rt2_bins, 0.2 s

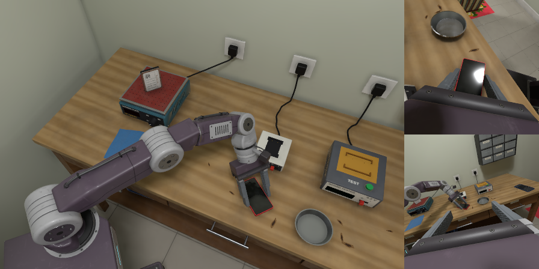R 363 -196 266, 73 60 -33, 62 -78 -4, 110. L 594 134 17, 4 -57 -82, -100 -8 0, 67. Camera 305 -163 888, 20 55 -81, 94 -35 -1

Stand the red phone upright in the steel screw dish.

0 128 128 128 128 128 128 0 128 128 131 128 128 128 122
